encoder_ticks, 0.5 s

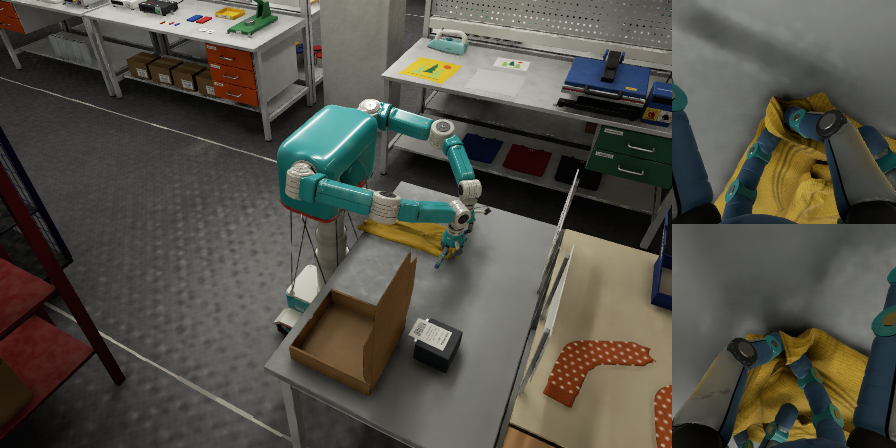R joints 93 18 -98 53 -72 69 64, 558 -51 815, -1 4 -100, -97 25 2, 6, tips 0 -6 125, 92 0 112, 0 13 123, -96 0 109. L joints 86 25 -86 62 -85 74 38, 552 86 815, -1 -4 -100, 97 -25 0, 7, tips 0 9 124, 96 0 109, 0 -12 123, -96 0 109. Torso joints 393. Base. Camera 843 -1386 2131, -38 65 -66, 87 49 -3
3101,2251,931,2648,1227,2832,2777,6,0,-6,125,92,0,112,0,13,123,-96,0,109,3025,2337,1065,2751,1080,2890,2479,7,0,9,124,96,0,109,0,-12,123,-96,0,109,393,0,0,2048

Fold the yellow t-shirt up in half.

3101,2253,930,2652,1227,2832,2779,0,0,26,93,87,0,116,0,-29,82,-88,0,115,3023,2338,1064,2754,1079,2890,2480,0,0,-25,95,90,0,114,0,29,82,-90,0,114,393,0,0,2048
